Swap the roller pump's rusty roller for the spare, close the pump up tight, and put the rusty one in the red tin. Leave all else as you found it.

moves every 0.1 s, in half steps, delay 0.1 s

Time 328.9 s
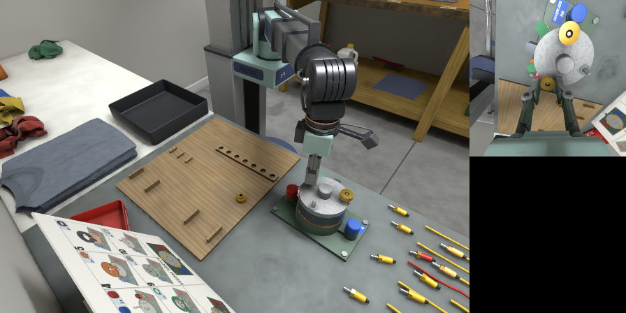C543 R537615357500600500445500416027e536562382

R498500499500638500510
R498500499500600500508
hold
hold
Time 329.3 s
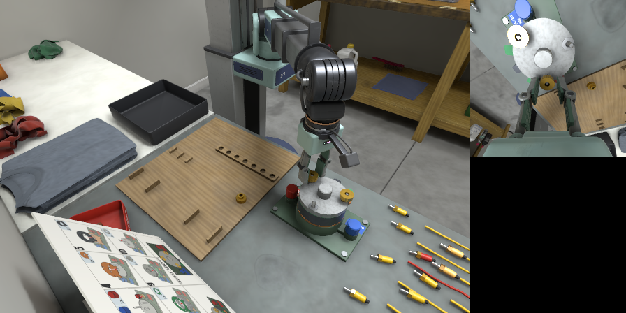C543 R536615357500600500405500468037e536562382

R502500501
R502496501
R502492501500492500500
R500492500500454500500
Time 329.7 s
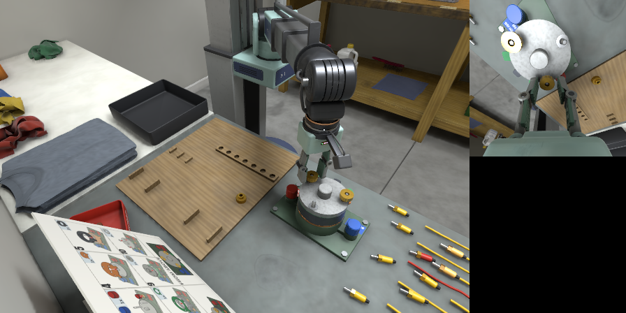C543 R536615357500600500403500476035e536562382

R500492500500410500500
R500494500500374500500
R500494500500360500500
R500494500500356500500
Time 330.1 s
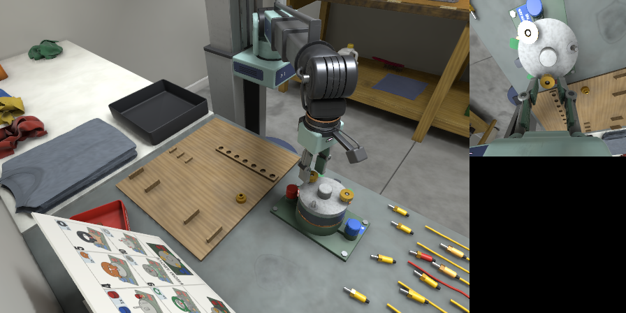C543 R536613357500600500420500440035e536561382

R500496500500356500500
R500496500500356500500
R500498500500356500500
R500500500500356500500
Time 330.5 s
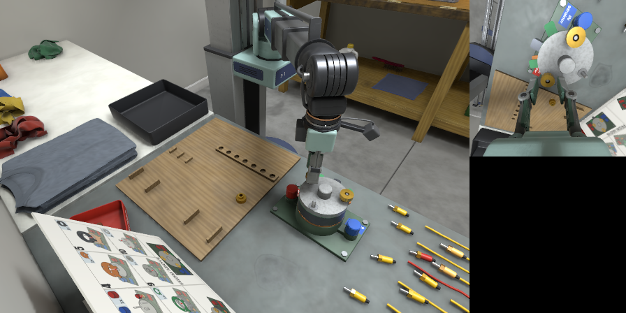C543 R537613357500600500490500400035e537560382

R500500500502354501500
R500502500502354501500
R500500500500354500500
R500500500500356500500
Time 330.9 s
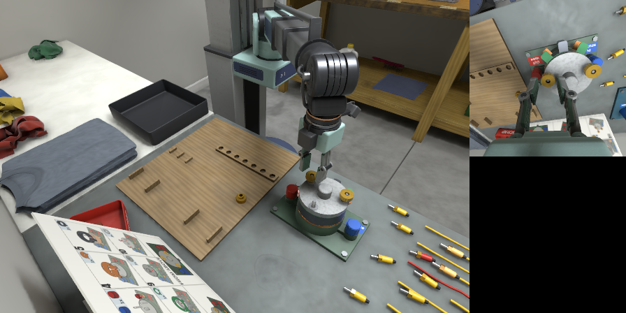C543 R537612357500600500575501434035e537560382

R500500500500356500500
R500500500500356500500
R500500500500356500500
R500500500500356500500
